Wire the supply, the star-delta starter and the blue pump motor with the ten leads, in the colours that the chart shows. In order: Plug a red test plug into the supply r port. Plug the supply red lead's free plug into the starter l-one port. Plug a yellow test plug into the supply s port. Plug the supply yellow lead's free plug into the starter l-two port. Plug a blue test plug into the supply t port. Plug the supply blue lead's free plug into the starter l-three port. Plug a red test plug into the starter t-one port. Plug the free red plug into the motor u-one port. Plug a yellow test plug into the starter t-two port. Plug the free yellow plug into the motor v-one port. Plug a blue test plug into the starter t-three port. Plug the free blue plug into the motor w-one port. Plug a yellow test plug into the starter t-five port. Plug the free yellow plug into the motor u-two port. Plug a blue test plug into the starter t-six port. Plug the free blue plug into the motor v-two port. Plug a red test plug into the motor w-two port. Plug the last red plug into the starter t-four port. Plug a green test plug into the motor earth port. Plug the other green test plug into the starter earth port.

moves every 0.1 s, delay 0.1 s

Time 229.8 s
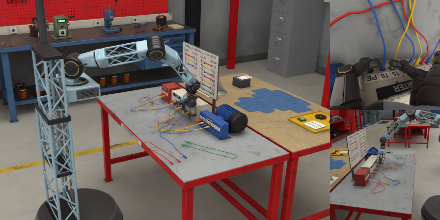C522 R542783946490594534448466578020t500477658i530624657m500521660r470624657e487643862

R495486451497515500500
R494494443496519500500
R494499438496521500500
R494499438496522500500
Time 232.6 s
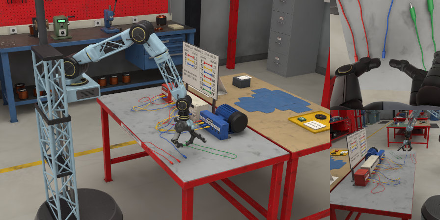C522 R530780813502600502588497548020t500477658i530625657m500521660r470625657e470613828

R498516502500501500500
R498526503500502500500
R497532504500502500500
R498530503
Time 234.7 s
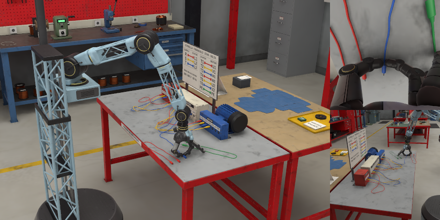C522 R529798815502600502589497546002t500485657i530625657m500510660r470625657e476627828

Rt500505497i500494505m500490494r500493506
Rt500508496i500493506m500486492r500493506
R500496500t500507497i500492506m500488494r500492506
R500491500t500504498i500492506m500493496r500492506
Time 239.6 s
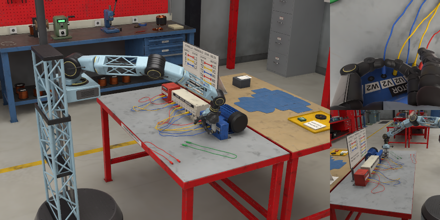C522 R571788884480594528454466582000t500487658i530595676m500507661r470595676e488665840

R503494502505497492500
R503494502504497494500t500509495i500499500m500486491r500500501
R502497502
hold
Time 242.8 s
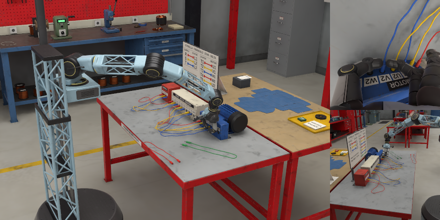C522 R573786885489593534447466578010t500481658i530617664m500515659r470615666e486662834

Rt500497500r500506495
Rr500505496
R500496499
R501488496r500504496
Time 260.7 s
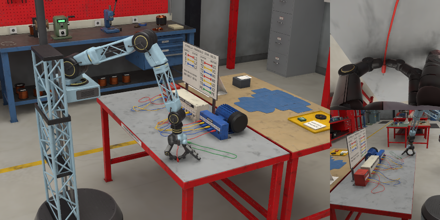C522 R520798805503600500599497511004t500484658i530619662m500511660r470622659e474624824

Rt500499500m500499499
Rt500501498i500504496m500495496r500501499
Rt500506496i500501500m500489493r500497502
R500500500t500508496i500496503m500486492r500493506
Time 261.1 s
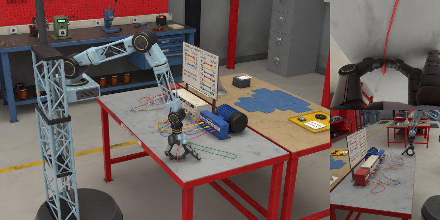C522 R520798805503600500599497511001t500485657i530618663m500509659r470621660e474624824

R500495500i500494505r500492506
R500489500t500505498i500492506m500492496r500495504
R500481500t500505498i500493505m500491495
R500476500t500506498i500496503m500490495r500497502
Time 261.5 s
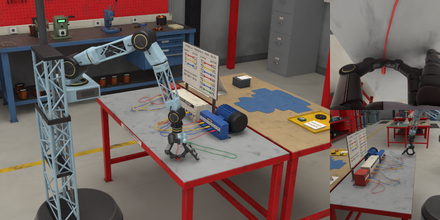C522 R520795805503600500599497511000t500486657i530612667m500507659r470613667e473623824

R500478500t500507497i500498501m500489494r500498501
R499486500i500498501m500488493
R500493500t500508496m500487492r500497502
Ri500496502r500494504
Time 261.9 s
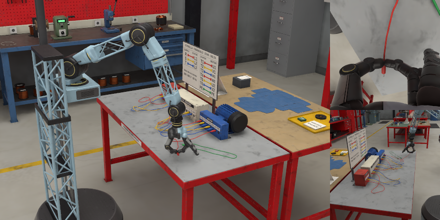C522 R520787804503600500599497511000t500486657i530608670m500507660r470610669e470616826

Ri500495503
Ri500494503
Ri500506496r500503498
Ri500508495r500507495
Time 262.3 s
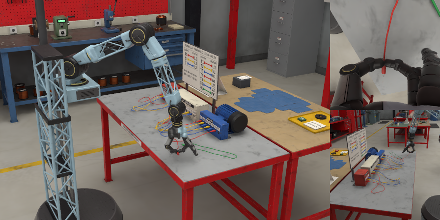C522 R520787804503600500599497511000t500486657i530602673m500507660r470604672e470615826

hold
Ri500508494r500508495
Ri500508494r500508494
Ri500508494r500508494
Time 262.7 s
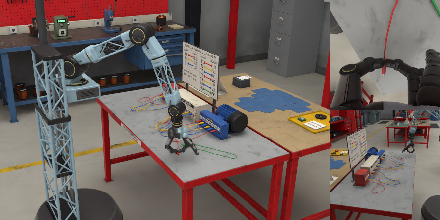C522 R520787804503600500599497511000t500486657i530615665m500507660r470614666e470615826

Ri500508494r500506495
Ri500508494r500507495
hold
hold
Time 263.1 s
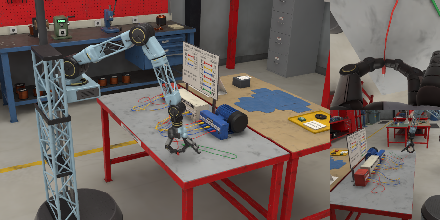C522 R520787804503600500599497511000t500486657i530624658m500507660r470622659e470615826

R498494507500497500500
R495489517501493501500
R491482531501487501500
R487479543501482501500
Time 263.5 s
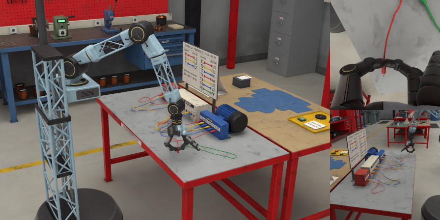C522 R519784809502600501598497518000t500486657i530623658m500507660r470622659e469613827

R484483553501479501500
R483489559501478501500
R483493560501478502500
R484495561501478502500
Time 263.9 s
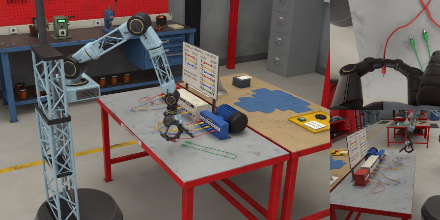C522 R512778832501600503588498547000t500486657i530623659m500507660r470622659e466603836

R486496561501478502500
R489497562501477502500
R493497563501477502500
R496498564500478501500
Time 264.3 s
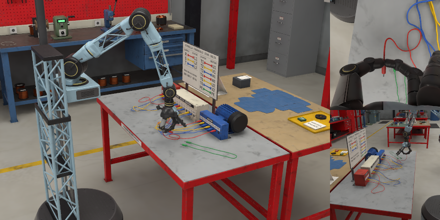C522 R507776859497600504567499574000t500486657i530623659m500507660r470622659e466600850

R500499564500478501500
R502500564500478502500
R505500563501478502500e504507538
R506500563501478502500e503509537
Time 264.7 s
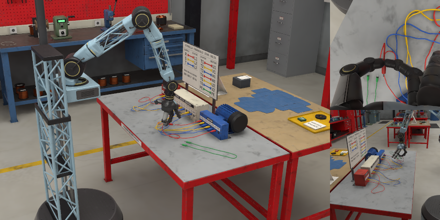C522 R507776886494600502539500592000t500486657i530623659m500507660r470622659e468600867

R507501564500478501500e503511535
R507502563500478501500
R507501563500478501500
R507501563500478501500
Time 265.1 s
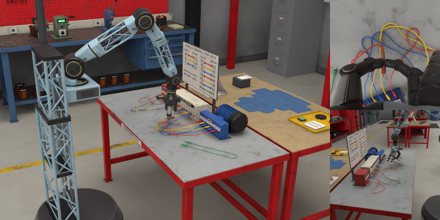C522 R510776913492600500506501600000t500486657i530623659m500507660r470622659e469605883

R507500564500478501500
R508501563499478500500
R511504562499478500500
R514508559499479500500
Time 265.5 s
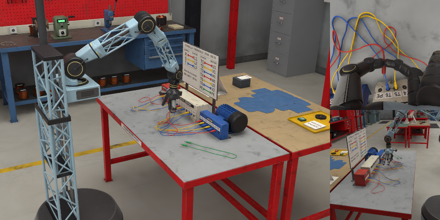C522 R513777940491599496473502596000t500486657i530623659m500507660r470622659e470612897

R524516546500483500500
R531522531500488500500
R529520518500494500500
R521512511
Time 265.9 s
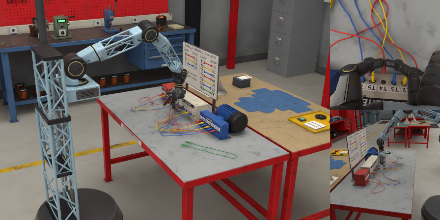C522 R524784958491599492452502588000t500486657i530623659m500507660r470622659e474628908

R510505505
R503501500501500499500
hold
hold
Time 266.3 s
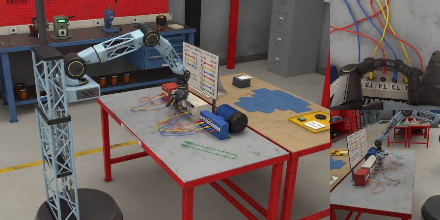C522 R528786960491599493451502587000t500486657i530623659m500507660r470622659e476635909

R500500500
hold
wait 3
R502500500
R504501501
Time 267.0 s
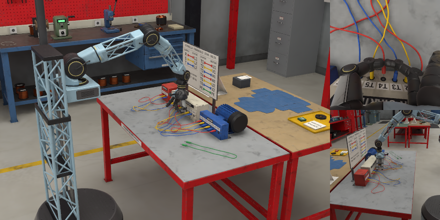C522 R528786960491599493451502587000t500486657i530623659m500507660r470622659e476635909

R505501501
R505502502
R505502502i500503497r500503497
R505503502m500492495
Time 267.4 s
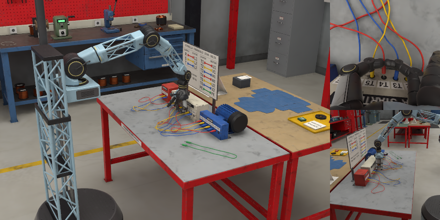C522 R530786961491599493451502587000t500486657i530623658m500507660r470623659e476637909

R505503502r500503497
R505502502r500503497
R504501502500500498500r500503497
R503500503503499493500m500491495r500503497
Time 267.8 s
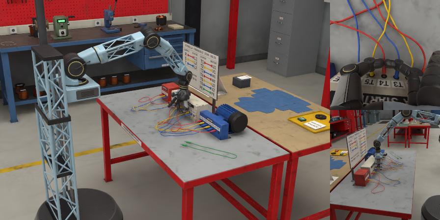C522 R532787962491599494451501587000t500487657i530623658m500508660r470625656e477639909

R502498504506498489500m500494497
R500497505507497487500
R500496505506497489500
R501497504504499494500t500505497
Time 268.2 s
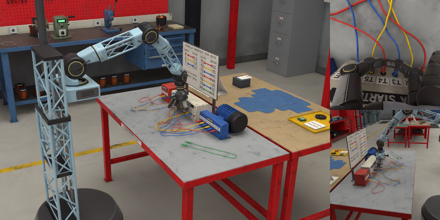C522 R533787963507600501448502586000t500487658i530623658m500508661r470626656e474632910

R502497503
Rr500503497
Rt500506496
hold
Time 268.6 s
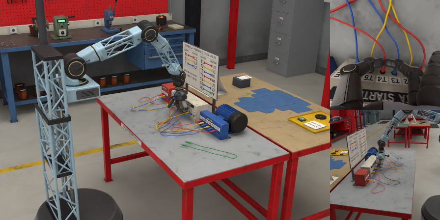C522 R533787963510599504448502586000t500486659i530623658m500508661r470626656e473629910

hold
R502499503
R503499503
R505498504
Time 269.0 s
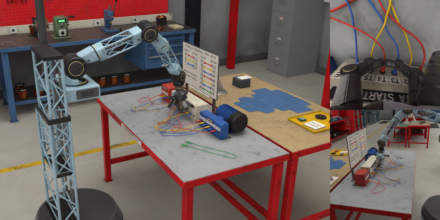C522 R533787963510599504448502586000t500486659i530623658m500508661r470627655e473629910

R507498505
R508498506
R509498506
hold
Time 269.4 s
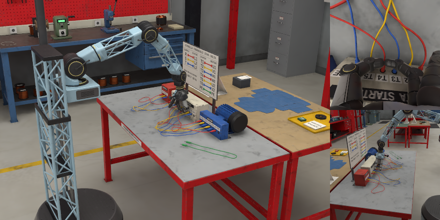C522 R534787964509600503448502586000t500486659i530623658m500508661r470627655e473630910

R505498504
R502498503
R501498502
Rt500504498
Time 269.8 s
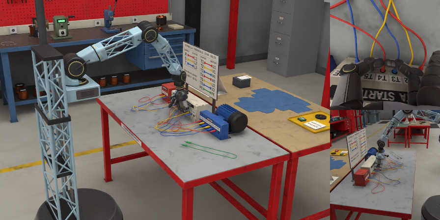C522 R534787964510599504449502586000t500486659i530623658m500508661r470627655e473630910

hold
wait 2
Rt500501499m500503500r500498501
Rt500498498m500508499
Rt500493499m500513499
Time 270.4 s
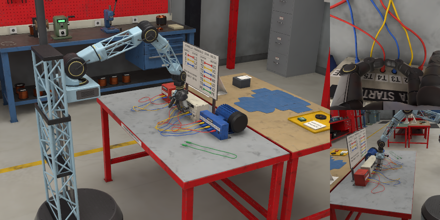C522 R534787964510599504448502586000t500486659i530623658m500509660r470624657e473630910

Rt500489500m500512500r500504496
Rt500489500m500507500r500505496
Rt500490500
Rt500498499
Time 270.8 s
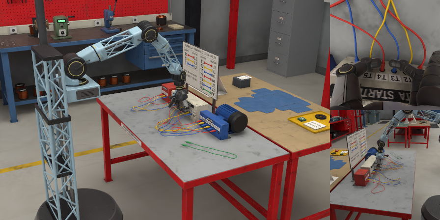C522 R534786964510599504448502586020t500478658i530623658m500521660r470622660e473629910

Rt500501500r500501499
R499499500m500499500
R498491499t500502501
R495482494
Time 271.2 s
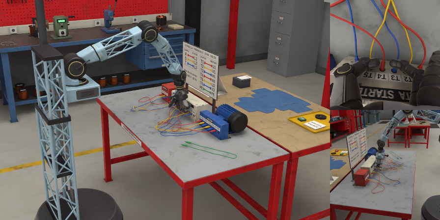C522 R534786964510599504448502585022t500476657i530623658m500521660r470625657e473629910

R489476481499500501500
R484476466498500502500t500501500
R481480453498500503500
R479486444498501504500
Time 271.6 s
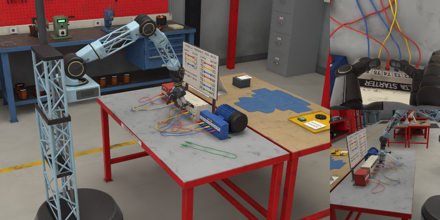C522 R529776954509600502448503585020t500477658i530623658m500520660r470625657e471619906

R480490440498505505500
R484491440498512505500
R491492442498525505500
R497494446499536504500
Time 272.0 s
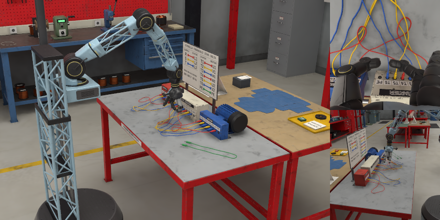C522 R521772929503600500459502591020t500477658i530623658m500520660r470625657e469607892

R503497455500541503500
R506499463500542502500
R508499469500542501500
R509499473500542500500
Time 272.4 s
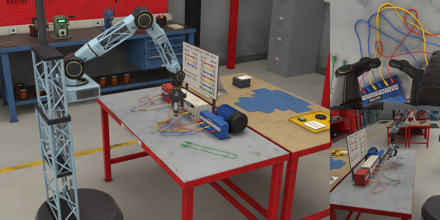C522 R522771911499600499519501598020t500477658i530623658m500520660r470625657e468603886

R510499475500542500500
R511500476500542500500
R511500476500541500500
R510500476500541499500
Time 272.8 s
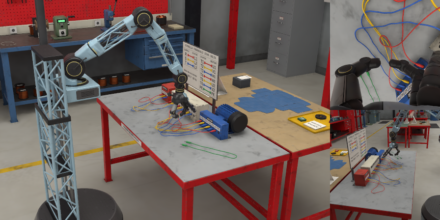C522 R527771900499600500574501567020t500477658i530623658m500520660r470625657e467603886

R510499476500541499500
R510500477500542499500
R511500476500542499500
R511500476500541499500
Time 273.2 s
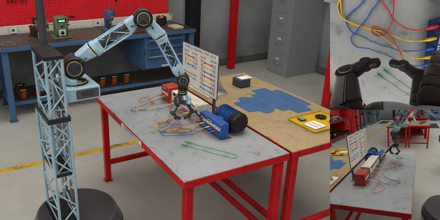C522 R531770890500600500599500510020t500477658i530623658m500520660r470625657e468604888

R510500476500541499500
R510500477500541500500
R510501477500541500500
R510501477499542499500
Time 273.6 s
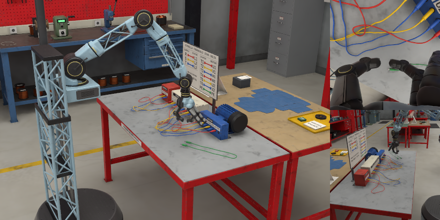C522 R535770880500600500586500450020t500477658i530623658m500520660r470625657e469607890

R509502477499542499500
R508504478499541499500
R508506478499541499500
R507508479499541499500
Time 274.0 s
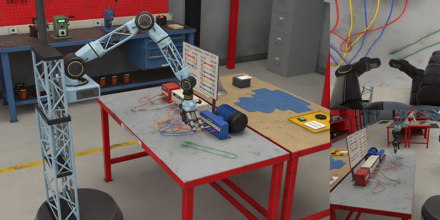C522 R539772870501600499540499408020t500477658i530623658m500520660r470625657e470611895

R506509479499542500500
R505511480499541500500
R504513482499539499500
R502514484499536499500
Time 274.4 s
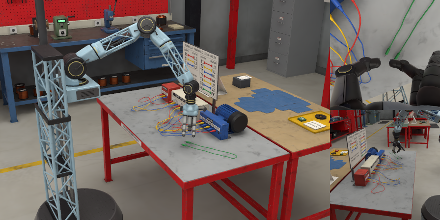C522 R542776861499600498479498402020t500477658i530623658m500520660r470625657e473620899

R501511488500527500500
R501507493500516500500
R500503496500507500500
hold
